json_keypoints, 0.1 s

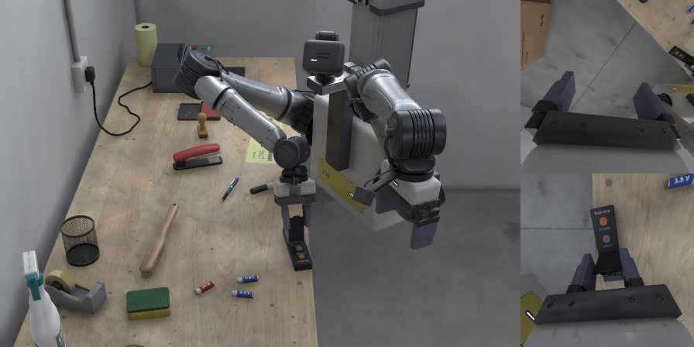R 284 86 79, 15 40 -91, 94 -35 0, 39. L 364 525 405, 0 0 -100, -11 -99 0, 94. Camera 1022 1184 1106, -42 -72 -56, -86 50 0
{"right": {"points": [266.1, 38.3, 187.7, 256.2, 96.2, 78.9, 311.9, 75.5, 79.1]}, "left": {"points": [363.1, 525.4, 525.5, 357.3, 468.7, 405.5, 369.8, 582.0, 405.5]}}

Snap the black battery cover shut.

{"right": {"points": [259.9, 23.9, 180.7, 248.6, 93.4, 77.2, 315.5, 68.4, 77.8]}, "left": {"points": [363.1, 525.4, 525.6, 357.2, 468.8, 405.5, 369.7, 582.1, 405.6]}}
